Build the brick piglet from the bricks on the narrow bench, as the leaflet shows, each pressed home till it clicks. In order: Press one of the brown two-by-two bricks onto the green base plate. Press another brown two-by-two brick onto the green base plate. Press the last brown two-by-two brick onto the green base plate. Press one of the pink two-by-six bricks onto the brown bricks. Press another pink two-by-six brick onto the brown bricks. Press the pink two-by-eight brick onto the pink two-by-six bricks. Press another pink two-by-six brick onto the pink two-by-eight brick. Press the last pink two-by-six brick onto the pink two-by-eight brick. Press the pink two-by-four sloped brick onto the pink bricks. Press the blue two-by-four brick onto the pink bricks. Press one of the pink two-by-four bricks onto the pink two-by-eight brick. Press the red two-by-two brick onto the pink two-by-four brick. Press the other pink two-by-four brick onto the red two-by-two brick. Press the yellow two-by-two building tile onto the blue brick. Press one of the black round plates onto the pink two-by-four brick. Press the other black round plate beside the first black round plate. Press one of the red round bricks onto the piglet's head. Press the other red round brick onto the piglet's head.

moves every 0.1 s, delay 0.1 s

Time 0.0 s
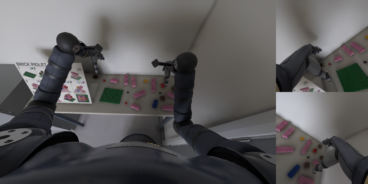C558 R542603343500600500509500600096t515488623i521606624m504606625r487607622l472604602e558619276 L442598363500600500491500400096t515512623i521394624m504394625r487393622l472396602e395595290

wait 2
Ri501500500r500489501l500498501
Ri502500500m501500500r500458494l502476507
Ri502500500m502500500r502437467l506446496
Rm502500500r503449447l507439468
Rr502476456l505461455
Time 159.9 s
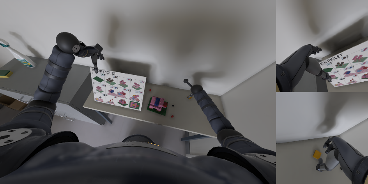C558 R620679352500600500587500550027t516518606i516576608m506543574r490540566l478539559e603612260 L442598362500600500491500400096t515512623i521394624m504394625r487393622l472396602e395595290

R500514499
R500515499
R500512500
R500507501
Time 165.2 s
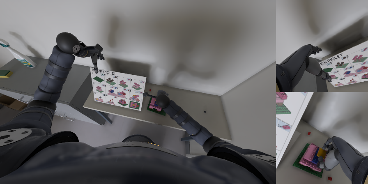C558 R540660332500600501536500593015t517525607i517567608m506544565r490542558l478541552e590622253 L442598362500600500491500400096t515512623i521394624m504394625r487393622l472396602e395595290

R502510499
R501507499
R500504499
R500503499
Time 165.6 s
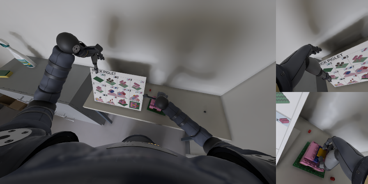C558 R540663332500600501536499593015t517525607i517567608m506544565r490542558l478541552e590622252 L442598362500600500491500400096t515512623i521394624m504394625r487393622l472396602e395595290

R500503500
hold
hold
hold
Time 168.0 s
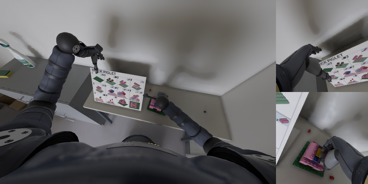C558 R540663332500600500537500593000t518536605i519557606m506544573r490540565l479539559e590622252 L442598362500600500491500400096t515512623i521394624m504394625r487393622l472396602e395595290

R500506499
R501508499t500499501i499502502
R501510499i499502502
R501510499t500498502i499503503
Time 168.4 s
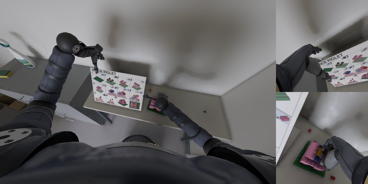C558 R541664332500600501536500593001t517534605i519559606m506543574r490540566l479539560e590622252 L442598363500600500491500400096t515512623i521394624m504394625r487393622l472396602e395595290

R501510498499500499500
hold
Rt500498503i498504504
hold
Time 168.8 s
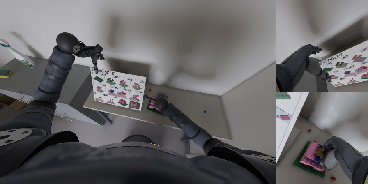C558 R541664332500600502536498593001t517534605i518559606m506543574r490540566l479539560e590622252 L442598363500600500491500400096t515512623i521394624m504394625r487393622l472396602e395595290

R501507499i498505504
R501491500499500500500t500497503i498505504
R503474500500500500500t501492504i498509504e505497506
R516472499t500495500i499505500e516492502
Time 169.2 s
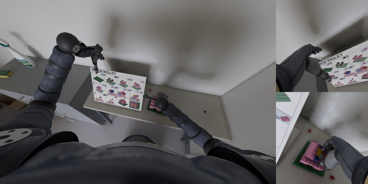C559 R541659331500600501536499593007t517531608i517564610m506543574r490540566l479539560e591621252 L442598362500600500491500400096t515512623i521394624m504394625r487393622l472396602e395595289

R532483496500501500500t500498498i500500498e526488493
R545494493500502500500t500501498e533485484
R553499493500502500500e537481479
R558502492500503500500i500499499e539476476
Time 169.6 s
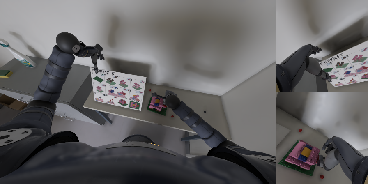C558 R561655329500600501539499592009t518529607i517565608m506543574r490540566l479539560e604615246 L442597362500600500491500400096t515512623i521394624m504394625r487393622l472396602e395595290

R561504492500503500500
R562506491499503500500
R563507491499503500500
R563509492500503500500
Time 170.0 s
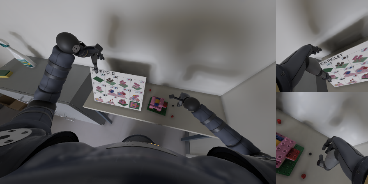C558 R585657326500600501542500591009t518530607i518565608m506543574r490540566l479539560e620602235 L442598362500600500491500400096t515512623i521394624m504394625r487393622l472396602e395595290

R563511492500503500500e527464483
R562512491500503500500e523465487
R562512492500504500500e518469489
R561514491500504500500e514474492
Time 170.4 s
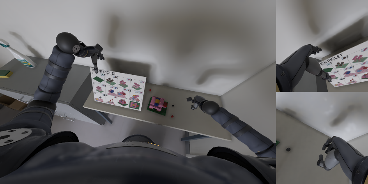C558 R612663322500600500547500588009t518530607i518565608m506543574r490540566l479539560e630588229 L442598362500600500491500400096t515512623i521394624m504394625r487393622l472396602e395595290

R559516492500503499500
R554517493500503499500
R547517493
R536515494500502500500
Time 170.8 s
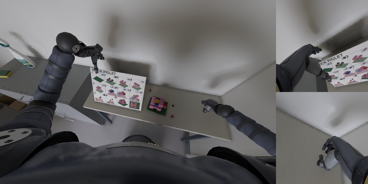C558 R637670318500600500550500586009t518530607i518565608m506543574r490540566l479539560e633582228 L442598362500600500491500400096t515512623i521394624m504394625r487393622l472396602e395595290

R526513496
R514507498
hold
R500500500
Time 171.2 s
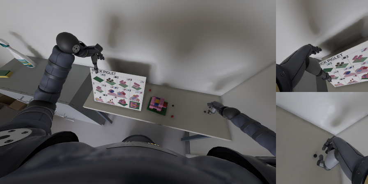C558 R643673318500600500551500586009t518530607i518565608m506543574r490540566l479539560e633582228 L442598362500600500491500400096t515512623i521394624m504394625r487393622l472396602e395595290

hold
hold
R500500500500501500500
hold
hold
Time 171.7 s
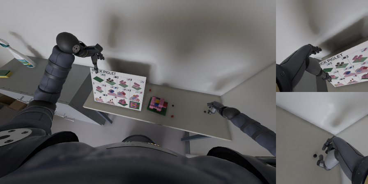C558 R643673318500600500552500585009t518530607i518565608m506543574r490540566l479539560e632582228 L442598362500600500491500400096t515512623i521394624m504394625r487393622l472396602e395595290

R499510500
R498521500499500500500
R499525499
R500522500
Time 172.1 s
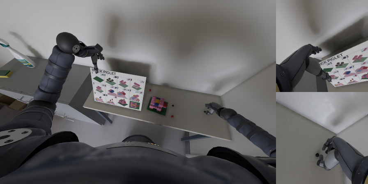C558 R642681317500600499552501585009t518530607i518565608m506543574r490540566l479539560e630588229 L442598362500600500491500400096t515512623i521394624m504394625r487393622l472396602e395595290

R500514500
R500507500
hold
hold
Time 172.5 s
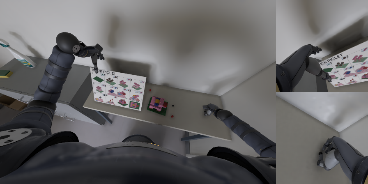C558 R642684318500600499552500585009t518530607i518565608m506543574r490540566l479539560e628591230 L442598362500600500491500400096t515512623i521394624m504394625r487393622l472396602e395595290

Rt500503500i501496500
Rt500504500i501495500
Ri501495500
Rt500503500i500495500
Ri500495500
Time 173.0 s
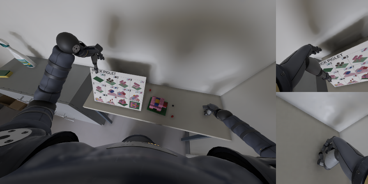C558 R642684318500600499552500585003t518533607i519560608m506543574r490540566l479539560e628591230 L442598362500600500491500400096t515512623i521394624m504394625r487393622l472396602e395595290

Rt500502500i501495500
Rt500502500i501495500
Rt500503500i501495500
Rt500500499i500498499
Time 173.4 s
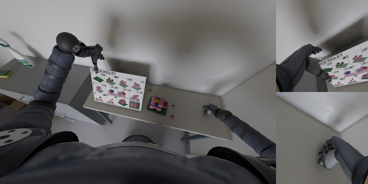C558 R642684318500600499552500585000t518535608i519555609m506543574r490540566l479539560e628591230 L442598362500600500491500400096t515512623i521394624m504394625r487393622l472396602e395595290

Rt500503497i500497497m500500498r500500498l500500498
Rt501505496i501495496m500500497r500500497l500500497
Rm500500497l501500497
Rt501507497i501494497m500500497r500500497l501500497
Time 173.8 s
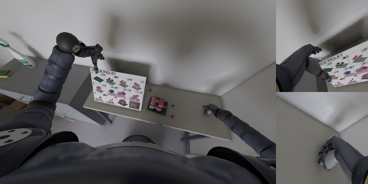C558 R642684318500600499552501585000t518535607i519554608m506543572r490540564l479539558e628591230 L442598362500600500491500400096t515512623i521394624m504394625r487393622l472396602e395595290

Rm500500497r500500497
Rm500500497l500500498
Rm500500497r500500497l500500498
R500497500
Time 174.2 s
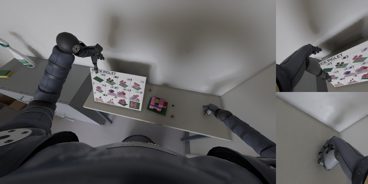C558 R642684318500600499552500585000t518535607i519554608m506543568r490540561l479539555e628591230 L442598362500600500491500400096t515512623i521394624m504394625r487393622l472396602e395595290

R500493500t500506497m500500497r500501497l500501498
R500488500
R498484500m500500497r500501498l500501498
R492477501
